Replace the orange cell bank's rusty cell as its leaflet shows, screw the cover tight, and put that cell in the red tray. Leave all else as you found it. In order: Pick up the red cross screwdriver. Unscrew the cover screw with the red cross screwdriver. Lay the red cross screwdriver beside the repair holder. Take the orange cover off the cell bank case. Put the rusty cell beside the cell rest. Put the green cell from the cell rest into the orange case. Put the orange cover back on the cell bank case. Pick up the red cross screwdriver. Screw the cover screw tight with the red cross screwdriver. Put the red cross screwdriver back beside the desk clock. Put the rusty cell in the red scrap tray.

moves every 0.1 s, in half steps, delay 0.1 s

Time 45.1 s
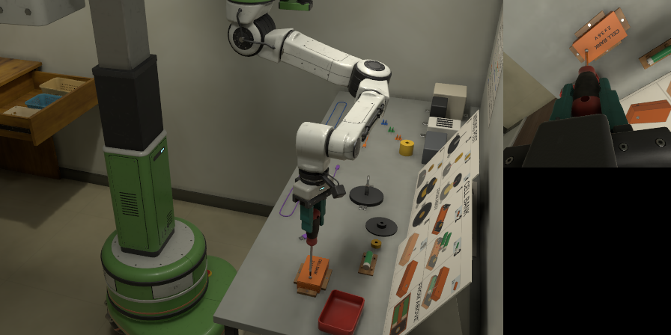C530 R538705529502600498572500569031e579638601

R498506502500458500500
R500504500500426500500
R500504500500400500500e493518497
R500504500500388500500
R500504500500384500500e493518497
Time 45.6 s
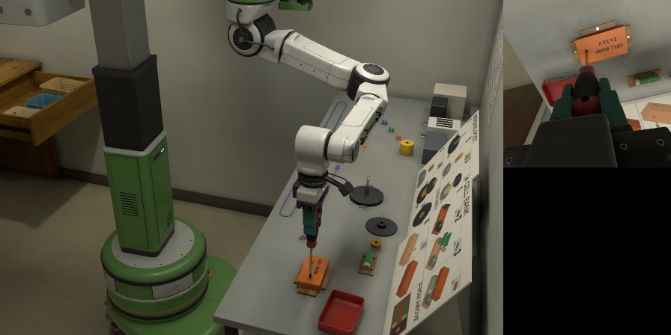C530 R537706529503600499522500597031e578641600

R500504500500384502500
R500504500500384500500
R500504500500384500500e492522500
R500504500500384500500
R500504502500384502500
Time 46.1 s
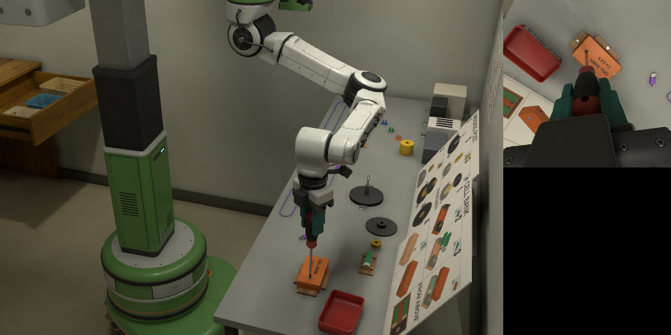C530 R537706529503600502428500569031e576646600

R500504502500384500500e495524507
R500504502500384500500
R502504500500384502500
R502504500500384502500
R500504500500384500500e492530510
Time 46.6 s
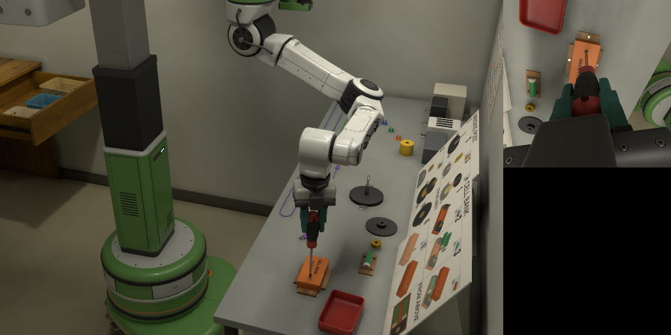C530 R538706529499600503403500474031e574654601

R500504502500386500500
R500504502498384500500
R500504502498384500500e490532512
R500504500500384502500e494522509
R500504500500384502500e500510508
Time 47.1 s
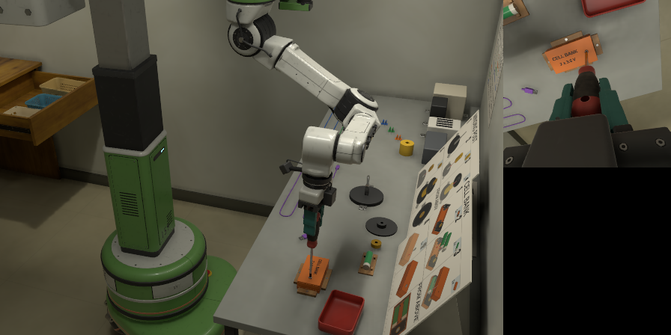C530 R538706529497600501472500404031e572660604

R500504500500384500500
R500504500500384500500e490526510
R500504500498388500500
R500504502498410500500
R500504500500436500500e491518506
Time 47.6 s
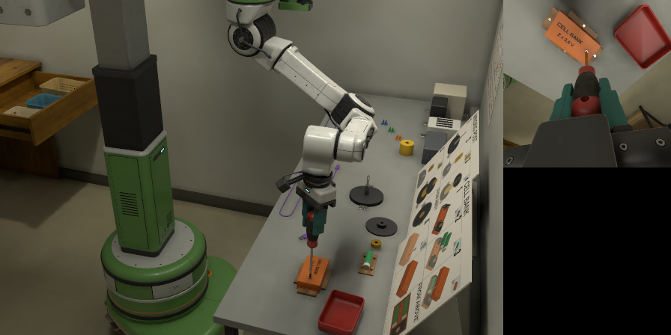C530 R538706529498600498565500424031e569666605

R500504500500466500500
hold
hold
R500504500500498500500
hold
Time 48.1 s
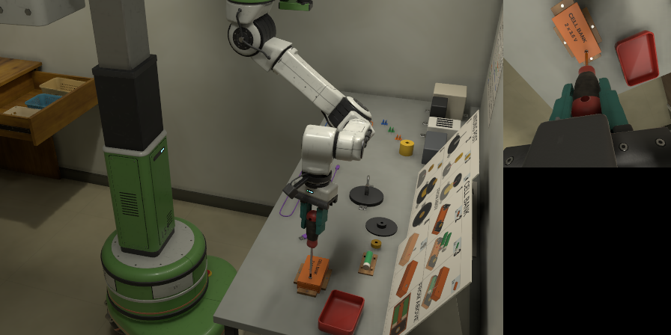C530 R538706529498600497580500440031e569666606

hold
R500498500500510500500
R500494500500518500500
R500488500
R500486502500508500500
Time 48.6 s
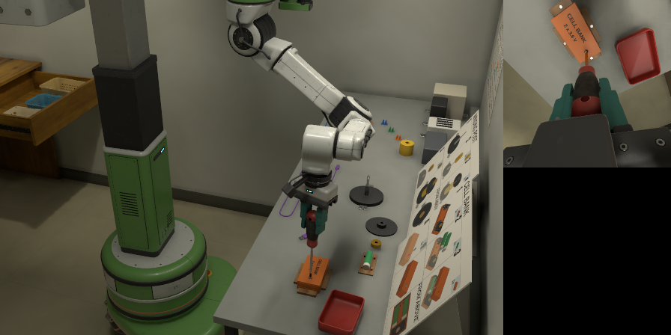C530 R538705529498600498575500434031e569666605

R500490500500522500500
R500496500500542500500
R500498500500572500500e524458495
R500498500500596500500e529446494
R502498500500608500500
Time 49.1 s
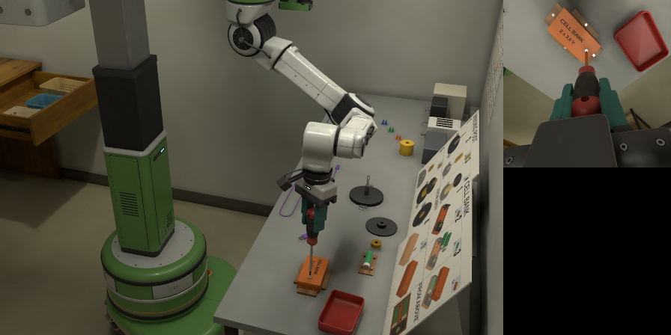C530 R538703529497600499544500410032e573658604

R500500500500612500500e510468490
R500498500500612500500
R500498500500612500500
R498500500502612500500e506472491
R500500500500612500500
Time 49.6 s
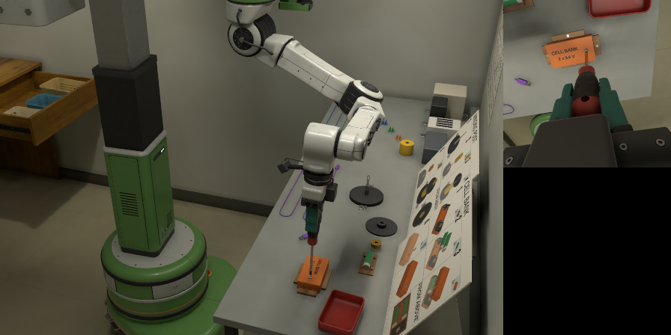C530 R538704529497600502448500415032e575651602

R500498500500612500500e506470491
R500498500500612500500
R498498500500612500500
R498500500500612500500e505474493
R500498500500612500500
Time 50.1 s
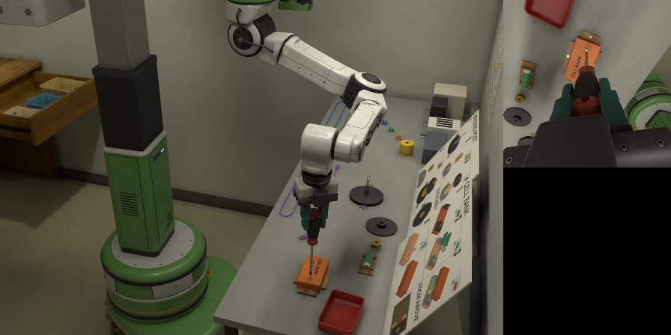C530 R538704529500600504400500499032e577645600

R500498500500612498500
R498500500500612500500
R500500500500612500500e506480501
R500498500500612500500
R500498502500612498500
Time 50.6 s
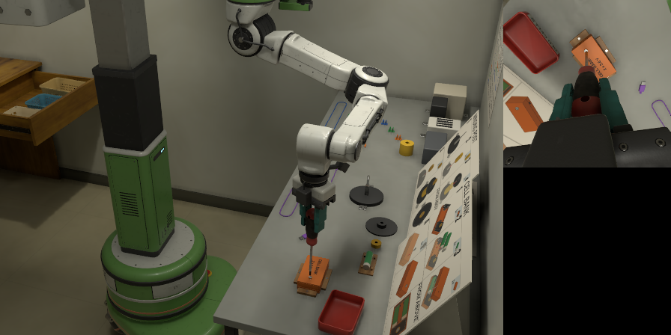C530 R538704529503600502446500584032e578639599

R498498502500612500500
R500498500500612500500
R500498500500610500500
R500500500500608500500
R500500500500588500500e505488503
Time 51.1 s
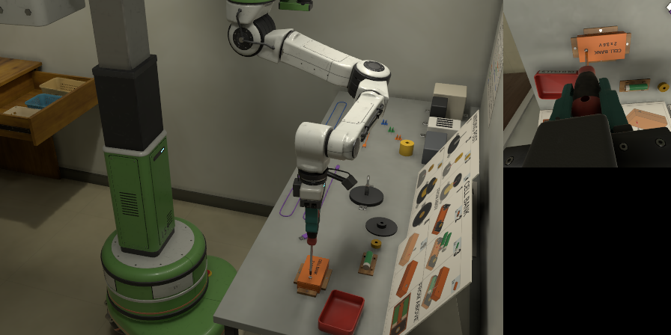C530 R538703529503600499541500591032e579637600

R500498500500562500500
R500498500500532500500
hold
hold
R498498500500500500500
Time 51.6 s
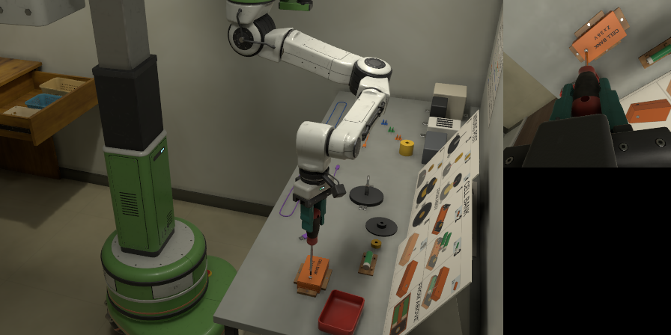C530 R538703529502600498573500569031e579636601

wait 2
R500510500
R500520502500496500500
R500516502500480500500
R500506500500458500500
R500506500500426500500e495508495
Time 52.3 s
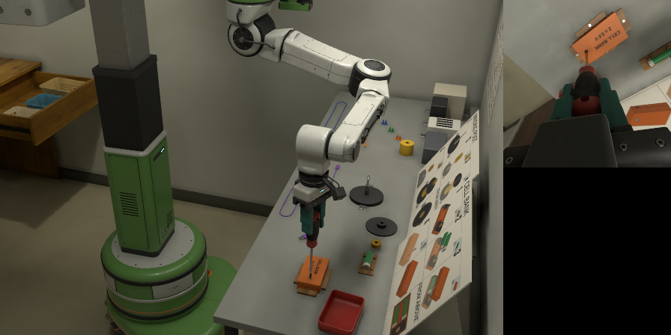C530 R538706529502600497566500575032e579638601

R500506500500400500500
R500506500500388500500
R500504500500384500500e493520497
R500504500500384500500
R502504502500384500500
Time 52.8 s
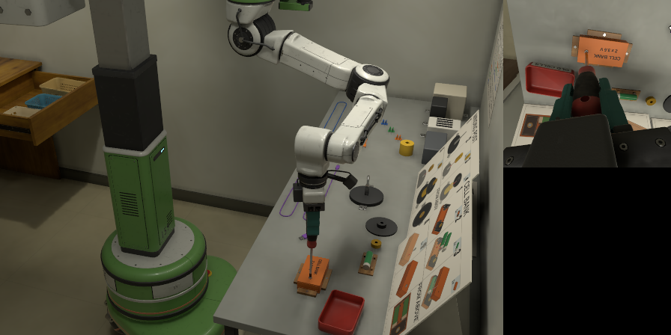C530 R537706529504600500481500598031e577642600

R502504502500384500500e494522503
R502504502500384500500
R500504500500384500500e495522505
R500504500500384500500
R502504502500384502500e495522505
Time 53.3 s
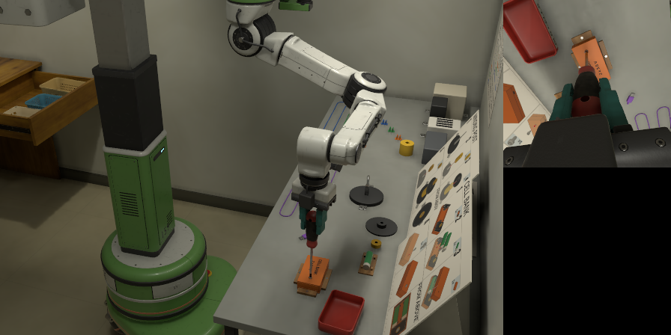C530 R537706529502600503406501535031e576647600

R502504502500384502500
R500504502500386500500
R500504500500386500500
R500504502500384502500e492530510
R500504502500384502500
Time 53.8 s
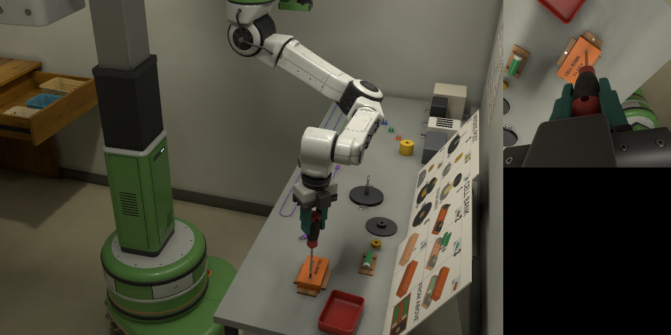C530 R538706529498600503421500438031e574654602

R500504502500384500500
R500504500500384500500e489532508
R500504500500384502500
R500504500500384502500
R498504502500384500500e483532509
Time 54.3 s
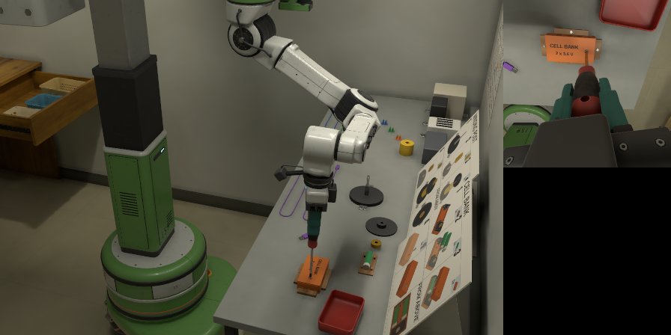C530 R538706529497600500513500401031e571663604

R498504502500388500500
R500504502500410502500
R500504500500436502500
R500504500500466500500
hold
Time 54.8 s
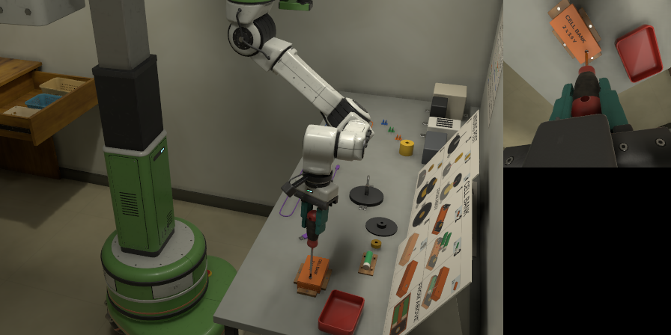C530 R538706529498600498578500438031e567668606

hold
R500500500500508500500e506492501
R500494500500516500500
R500488500500514500500
R500486500500508500500
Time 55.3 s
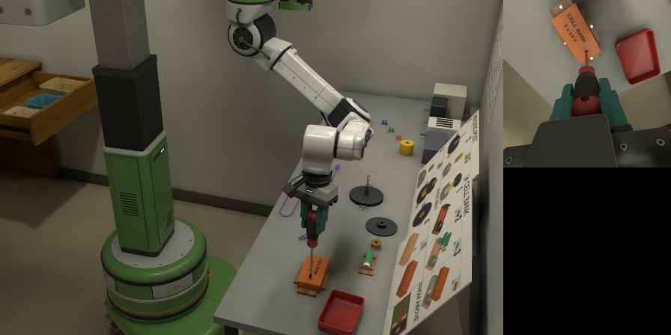C530 R538705529498600498575500434031e568667605

R500490500500522500500
R500496500500544500500e514478497
R500498500500576500500e527454495
R502498500500602500500
R500498500500616500500e519458492
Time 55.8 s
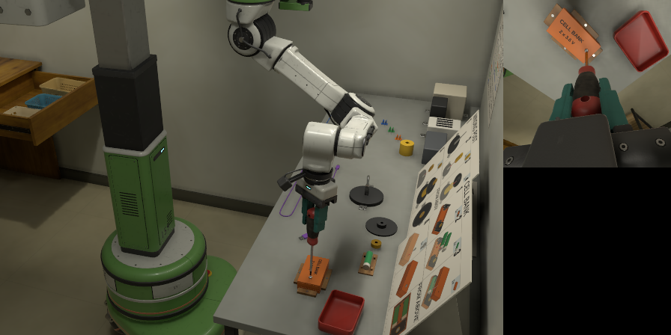C530 R538703529497600499542500409031e573659604

R500500500502618500500
R500498500500618500500
R500500500500614500500e509472492
R500498500500592500500
R500498500502564500500
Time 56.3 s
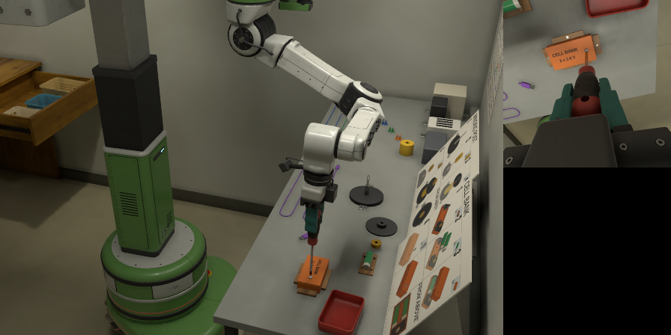C530 R538704529498600502444500417032e575651602

R498498500500534500500
R500500500
hold
hold
hold
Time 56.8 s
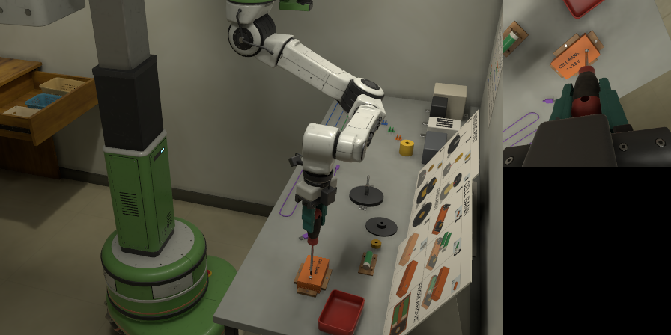C530 R538704529498600503427500431031e575651602

R498508500
R498518500500496500500
R498516500500482500500
R500506500500464500500
R500504500500436500500e497512505
R500504500500414500500
